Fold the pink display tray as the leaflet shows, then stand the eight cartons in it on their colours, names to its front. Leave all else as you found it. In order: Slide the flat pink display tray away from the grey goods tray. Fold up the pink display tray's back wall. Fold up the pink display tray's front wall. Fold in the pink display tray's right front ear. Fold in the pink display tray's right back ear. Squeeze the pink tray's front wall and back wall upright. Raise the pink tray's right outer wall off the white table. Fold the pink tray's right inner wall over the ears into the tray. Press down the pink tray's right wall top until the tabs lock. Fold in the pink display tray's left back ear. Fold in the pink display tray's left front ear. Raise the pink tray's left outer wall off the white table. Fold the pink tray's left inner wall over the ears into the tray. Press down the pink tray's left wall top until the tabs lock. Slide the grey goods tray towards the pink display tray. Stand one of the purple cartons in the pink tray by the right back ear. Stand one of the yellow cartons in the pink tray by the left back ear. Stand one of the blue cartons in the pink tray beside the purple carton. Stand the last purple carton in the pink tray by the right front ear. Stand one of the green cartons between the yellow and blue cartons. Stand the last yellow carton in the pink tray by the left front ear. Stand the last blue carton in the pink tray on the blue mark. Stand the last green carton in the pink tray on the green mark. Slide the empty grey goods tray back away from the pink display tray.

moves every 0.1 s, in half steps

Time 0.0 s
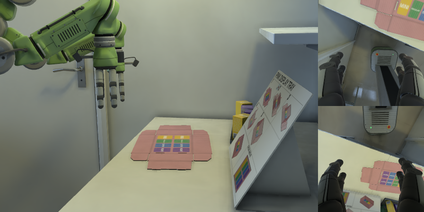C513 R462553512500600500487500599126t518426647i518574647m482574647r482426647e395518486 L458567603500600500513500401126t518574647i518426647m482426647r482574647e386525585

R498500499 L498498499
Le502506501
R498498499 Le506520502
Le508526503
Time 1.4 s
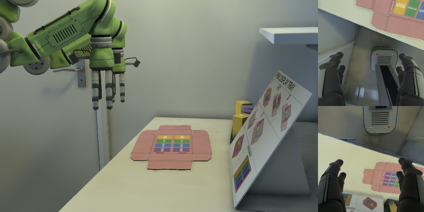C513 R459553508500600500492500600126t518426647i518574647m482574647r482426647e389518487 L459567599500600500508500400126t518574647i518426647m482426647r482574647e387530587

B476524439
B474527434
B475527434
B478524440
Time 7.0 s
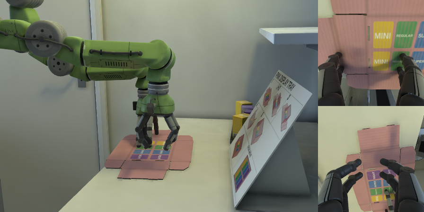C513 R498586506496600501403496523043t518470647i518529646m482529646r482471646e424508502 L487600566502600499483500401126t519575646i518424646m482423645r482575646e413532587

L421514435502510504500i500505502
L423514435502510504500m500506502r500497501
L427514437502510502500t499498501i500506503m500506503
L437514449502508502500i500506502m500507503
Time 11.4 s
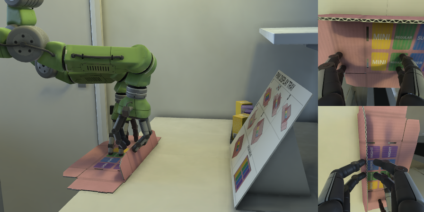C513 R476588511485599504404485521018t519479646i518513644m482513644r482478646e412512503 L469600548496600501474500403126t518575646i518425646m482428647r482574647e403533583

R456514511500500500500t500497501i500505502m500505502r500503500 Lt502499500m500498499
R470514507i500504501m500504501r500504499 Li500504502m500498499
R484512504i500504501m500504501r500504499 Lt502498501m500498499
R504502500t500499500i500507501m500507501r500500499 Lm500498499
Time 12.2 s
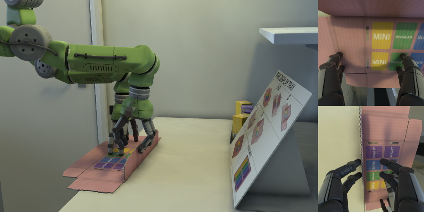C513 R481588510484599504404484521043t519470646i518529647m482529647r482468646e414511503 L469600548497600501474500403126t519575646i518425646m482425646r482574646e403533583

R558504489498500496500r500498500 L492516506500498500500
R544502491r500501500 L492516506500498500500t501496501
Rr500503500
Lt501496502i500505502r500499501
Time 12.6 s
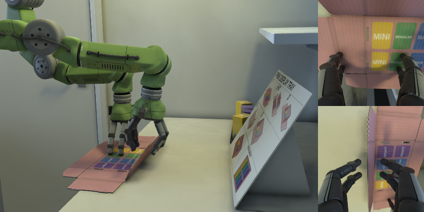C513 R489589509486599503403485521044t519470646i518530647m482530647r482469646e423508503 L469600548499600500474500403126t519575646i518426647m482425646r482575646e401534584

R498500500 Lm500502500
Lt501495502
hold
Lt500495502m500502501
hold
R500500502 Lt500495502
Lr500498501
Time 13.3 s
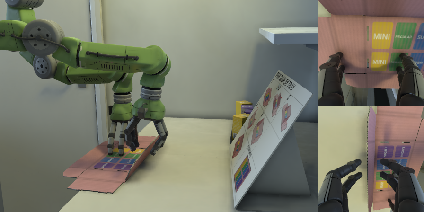C513 R489589509486599503403486521044t519470646i518530647m482530647r482470646e423508503 L469600548499600500474500403126t519575646i518426647m482426646r482575647e401534584

R500500502 Lt500494502m500502501
hold
hold
R494478498500502496500e482512498 L494502504500498500500
R486456498500504494500e462520499 L496490502r500498500e496498502
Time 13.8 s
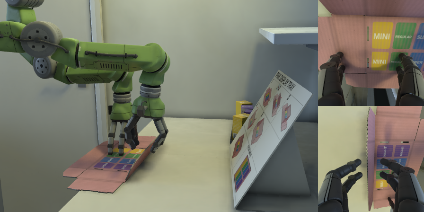C513 R488586508488599503403488522044t519470646i518530647m482530647r482470646e421509503 L468600549499600500474500403126t519572647i518427647m482426647r482574647e401534584

R462458507498504488500 L496484500m500502501
R438472517496504482500 L498480498500500498500t500499500i500502500m500499500r500500499
R422482523494504478500e386564508 L502480498500500496500t500503499i500497499
R408492530494502476500 L514488498t500504498r500502499
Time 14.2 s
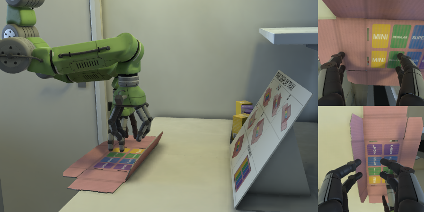C513 R476580512503600500403503525044t519470646i518530647m482530647r482470646e401519504 L469596548500600500475500403126t519571648i518429648m482426647r482573646e400534584

R397502534492500474500 L528498500t500504499i500496499r500501500
R391506536492500470500 L540504499i500498499r500501500
R383510540491500468500 L548506497
R383520540491500466500 L538512497
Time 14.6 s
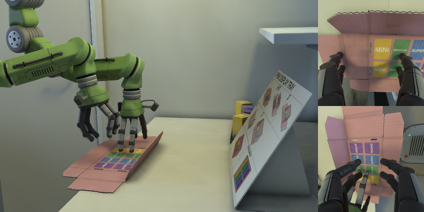C513 R456581519523597494406523525044t519470646i518530647m482530647r482470646e368530503 L477597548500600500475500403126t519574647i518426647m482426647r482574646e408533582

R391536536491500468500 L518522500
R414554525494500474500 L504528500
R446570517496498480500 L500528500
R474576508498498488500 L498528502m500501500
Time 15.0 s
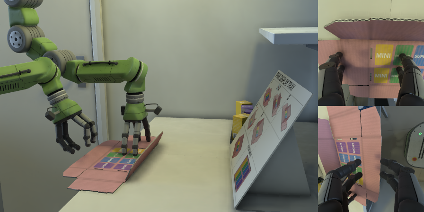C513 R438591525542590489413543523044t519470646i518530647m482530647r482470646e346535493 L480600548501600499475500403126t518574647i518425646m482425646r482574646e410533581

R494570502
R518550496500500500500
R542524489 Lm500503501r500499501
R544492489502500504500e526514520 Li500502501e498504500
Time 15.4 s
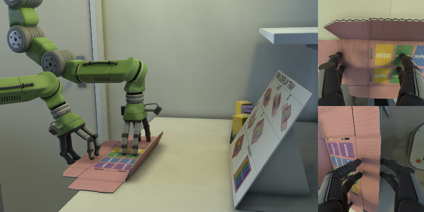C513 R442602523543589489414545522044t519470646i518530647m482530647r482470646e347538494 L480600548501600499475500403126t518575647i518425646m482424646r482575646e410533581

R534462491502500510500
R532446493504500516500 Lt501499500m500504501
R540442491506500522500 Lm500504502r500498501
R552450489506500526500i500496499m500496499 Li500502501
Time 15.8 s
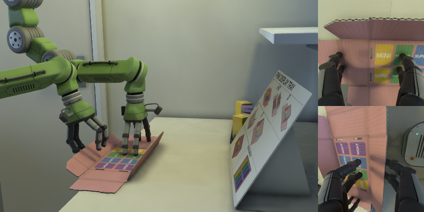C513 R448592522532595492409533524048t519470646i518534647m482534647r482470646e355537499 L480600548501600499475500403126t519575646i518425646m482425646r482575646e411532581

R562462487506500526500i500495499m500495499 Lt500498500
R570476487506500522500i500494499m500493499 Li500503501r500497501
R572492485504500518500i500493499m500492499 Lm500505502
R564506485502500512500i500492499m500491499
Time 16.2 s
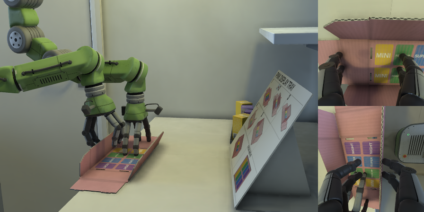C513 R461589519517599496405517525047t519470646i518533647m482533647r482470646e374533504 L480600547501600500476500403126t519574646i518425646m482425646r482575646e411532581

R550516489i500492499 Lt500498501
R524510496500500502500m500492499 Li500503502r500496502
R494494502i500493499m500492499 Lt500498502m500506502
R470486509
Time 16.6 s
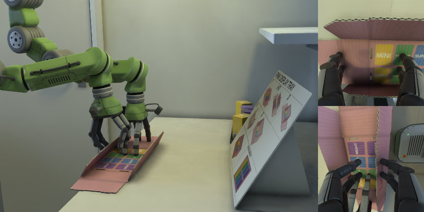C513 R463589518515599496404515525042t519470646i518528646m482529647r482470646e380532504 L480600548501600500476500403126t518575646i518425647m482425646r482575646e411532581

R454490513
R448500513500500504500 Lt500497501i500504501r500495502
R446510509502500506500i500499500m500498499 Lm500506503
R454516507502500506500i500502500m500500499
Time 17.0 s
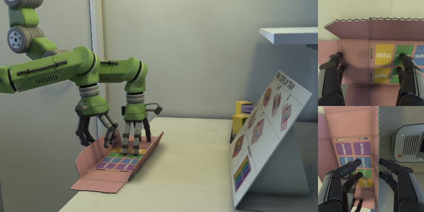C513 R453589520513599497404514525039t519470646i518525646m482525646r482470646e371533503 L480600548501600499476500403126t518575646i518426646m482425646r482575646e411532581

R462516503500500506500i500504500m500502500 Lr500494502
R478512502500500506500i500504501m500505501 Lm500507503
R492506500
hold
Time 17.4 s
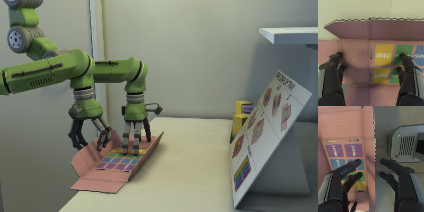C513 R447591521510599497404511525043t519470646i518529647m482529646r482470646e367534502 L480600547501600500476500403126t518574646i518426646m482425646r482575646e411532581

Ri500501500 Lr500494503
Li500504502m500508503
hold
Lt500497502
R504502500
hold
R504502500 Lt500497501r500493502
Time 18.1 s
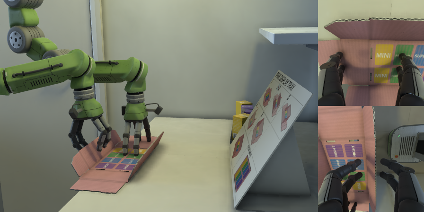C513 R447591521510599497404510525044t519470646i518530647m482529646r482470646e367534502 L480600547501600499476500403126t518574647i518426647m482425647r482575647e411532581

Lm500509503
hold
R502502496
R498506476
R493510450 Lm500509503
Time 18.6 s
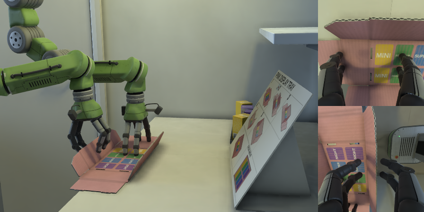C513 R447592518510599497404510525044t519470646i518530647m482529646r482470646e367534502 L480600548501600499476500403126t518574647i518426647m482425646r482575646e411532581

R489512424
R486514404500498502500 Lr500492503
R484516394500498504500 Lt500496501m500510503
R492516396500500506500 Li500505501
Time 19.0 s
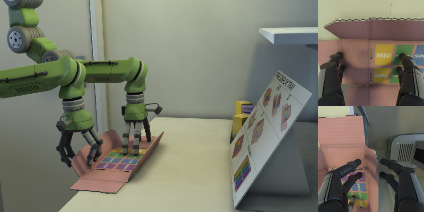C513 R444595499509600498403509524044t519470646i518530647m482529646r482470646e362535500 L480600547501600499476500403126t518574647i518426647m482425646r482575646e411532581

R525512412502500510500
R559510437502500512500 Lt500496501
R586502471500500510500
R592496502498500506500e600476490
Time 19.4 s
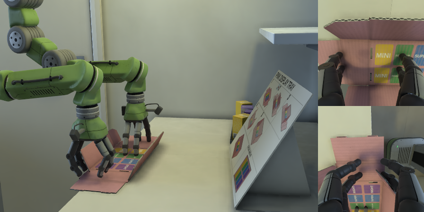C513 R456597485501600500403500524044t519470646i518530647m482532647r482470646e377533496 L480600547501600499476500403126t518574646i518426646m482425646r482575646e411532581

R579492537 Li500505502m500511504r500491503
R555494561500502500500
R527498562m500498500
R509502544m500498500
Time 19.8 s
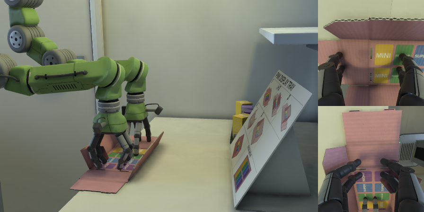C513 R466596496500600500403500525044t519470646i518530647m482530647r482470646e389530498 L480600547501600499476500403126t518574646i518426646m482425646r482575646e411532581

R506502502m500498500 Li500505503
R509500460 Lt500496502r500491504
R505500426500500500500 Lm500512505
R502500406
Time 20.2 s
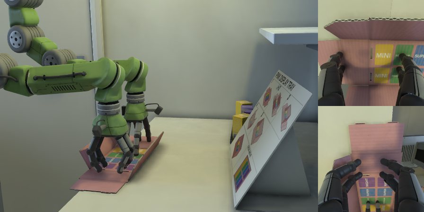C513 R466596486500600500403500524044t519470646i518530647m482529647r482470646e390530496 L480600547501600500476500403126t518574647i518426647m482426647r482575647e411532581

R514500400m500501500
R533502413 Li500505502
R557506453 Lr500490504
R564508495 Lr500490503
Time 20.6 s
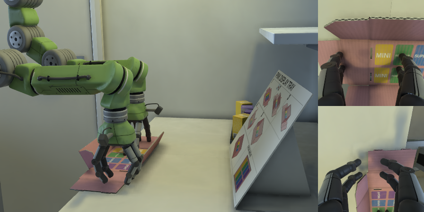C513 R473596472500600501403500525044t519470646i518530647m482530647r482470646e399527489 L480600547501600500476500403126t518574647i518426647m482426647r482574647e411532581

R525508534
R473508554 L492528504
R435504551 Li500506501m500512503
R427500541
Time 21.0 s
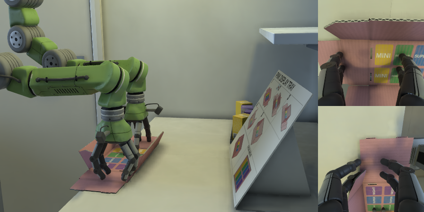C513 R468597481501600500403501525044t519470646i518530647m482530647r482469647e394529493 L480600547501600500476500403126t518574647i518426647m482426647r482574646e411532581

R447504543
R475506548
R497510544r500502500 Li500505502
R507512536r500502500
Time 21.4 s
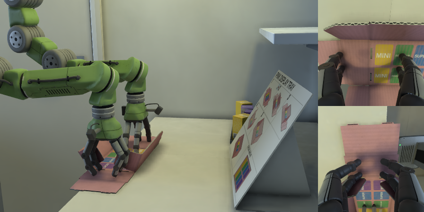C513 R463598490500600500403500525044t519470646i518530647m482530647r482470646e386532497 L480600547501600499476500403126t518574647i518426646m482426646r482574646e411532581

R504518522 Lt501496501
R502522508
hold
R500518502 Lm500513505
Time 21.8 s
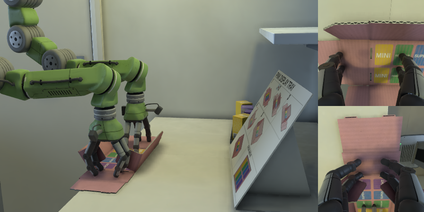C513 R463600492500600500403500525045t519470646i518531646m482531646r482471646e387532497 L480600547501600499475500403126t519574646i518426646m482425646r482574646e411532581

hold
Ri500499501 Li500505503
Ri500498501 L492522502
Rm500499501r500499501 L490504500
L490478498r500490503
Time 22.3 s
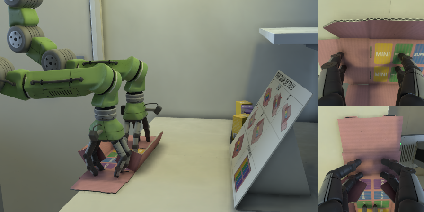C513 R464600492500600500403500525046t519470646i518532646m482531646r482472646e387532497 L479599547500600500475500403126t519571647i518428648m482432649r482569648e411532580

L490446494t499499501
Ri500497501m500498501r500498501 L492422490500506500500t499502500i500499499m500498499r500502500
Ri500496501m500497501r500497502 L488430488502530498500t499503499i500496498m500491497r500508498
L486450488504554496500t500503499m500489496r500508497
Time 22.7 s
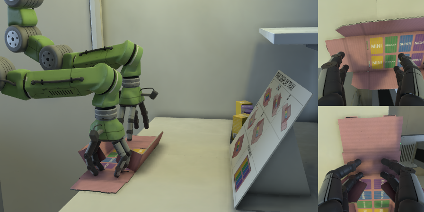C513 R464599492500600500403499524046t519470646i518532647m482531647r482472646e388532497 L477585545502600501461501408126t518573647i518428648m482432649r482570648e408528580

Ri500496501r500496502e494504502 L484472488504572494500e482510498
Ri500495500m500497500r500496501e494502502 L484484488504582494500e480518500
Re494502502 L482490488506584494500r500502500e478518502
Rr500495501 L484490490506584492500r500501500
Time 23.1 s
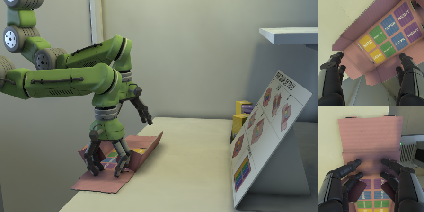C513 R464599492500600500403500524045t519470646i518531647m482531647r482472646e388531497 L473582542508600502416508446126t519574647i518427647m482427647r482574647e404531581

Ri500495500m500497500 L484490490506584492500
R498518502r500495501 L484490490504584494500
Ri500495500m500496500 L486490490504576494500
Rr500495501 L488492492504566494500
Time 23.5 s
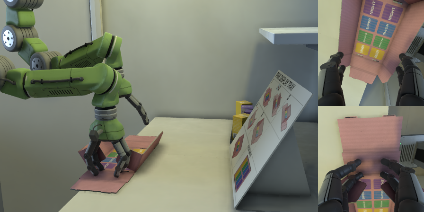C513 R464599492500600500403500524045t519470646i518531647m482530647r482471646e388531497 L470579540515599498401515503126t519574647i518427647m482426647r482574647e399534583

Ri500494500 L492494494504550496500
Rr500494501 L494498496502534498500
L498500498500516500500
hold
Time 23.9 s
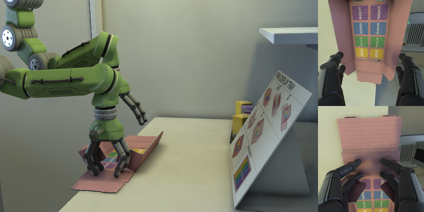C513 R464600492499600500403499524044t519470646i518530647m482530647r482470646e388531497 L469578539515599496404516524126t519574647i518427647m482426647r482574647e397535583

hold
Rr500494502
hold
L504502500
L506504502
hold
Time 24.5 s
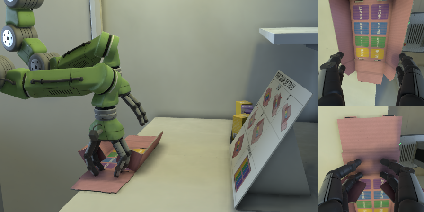C513 R464599492500600500403500524044t519470646i518530647m482530647r482471646e388531497 L469579540515599496404516523126t519574647i518427647m482426647r482574647e397535583

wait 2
Lt500501499i500499499m500499499r500501499
Lt500507496i500492496m500492496r500508496
Lt500516490i500482491m500482491r500518491
Rr500493502 Lt500523484i500476485m500476485r500524485
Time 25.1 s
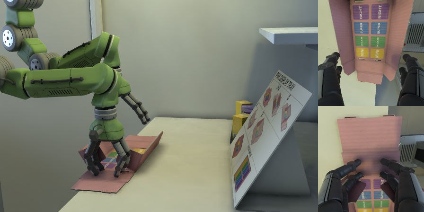C513 R464599492500600500403500524044t519470646i518530647m482530647r482471646e388531497 L469579540515599496404516523126t519585640i518415642m482415641r482585641e397535583

Lt500521484i500478485m500478485r500522485
Lt500512489
Rm500498500
Lr500502498
hold
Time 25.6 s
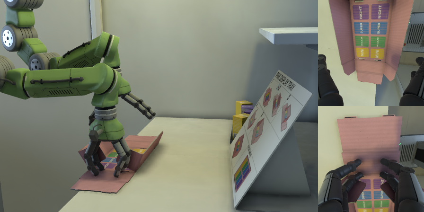C513 R464599492500600500403500524044t519470646i518530647m482530647r482471646e387531497 L469579540515599496404516523126t519600627i518398629m482398629r482602629e397535583

L502510500
L504532500
Rr500492502 L510548498
L522550496
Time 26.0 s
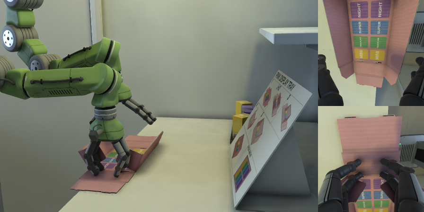C513 R464599492500600500403500524044t519470646i518530647m482530647r482470646e387531497 L470583540515599496404516523126t519600627i518398629m482398629r482602629e398537583

L534540491500500502500
L544524489502500506500
L542516491502500512500
L526524494504500520500
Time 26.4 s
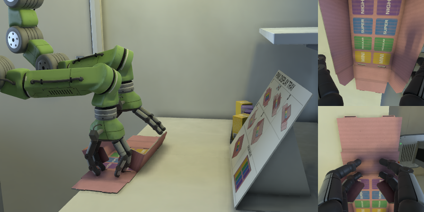C513 R464599492501600500403501525041t519470646i518527646m482527646r482467647e387531497 L477590538509600498403509524126t518601627i518398629m482398629r482603628e407535579

Ri500499500m500501500r500496501 L510524498504500520500
Rm500502500r500497501 L504512498502500510500
Ri500500501
Ri500500501m500502501r500498502 L500502500r500499501
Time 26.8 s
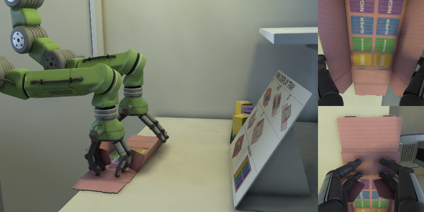C513 R464600492501600500403501525042t519470646i518528646m482528646r482467647e387531497 L479593537499600500403499524126t518601627i518398629m482397628r482603628e413532576

Rm500503501
Ri500501501r500499502 L498500500i500505503m500506503
Rm500503501 L496498500i500512507m500512507r500499501
Ri500501501m500503501 L494496500t500499501i500504503m500499500r500498501
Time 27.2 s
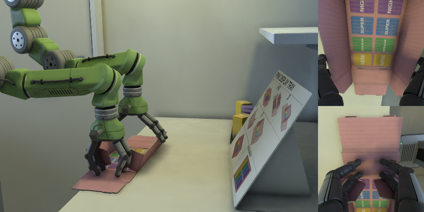C513 R464599492501600500403501525042t519470646i518528646m482529646r482468647e387531497 L478593537500600500403500524126t518601627i518402632m482403632r482603628e412532576

Ri500501501m500503501r500499501 L492496502t500496503i500501501m500497499r500493505
Ri500501501r500499501 L490496502t500495504i500501502m500502503r500492506
R492518500i500502501m500503501 L492492502t500495504i500505504m500507505r500493505
Rr500500501 L492492502t500496503i500506504m500508505r500494504
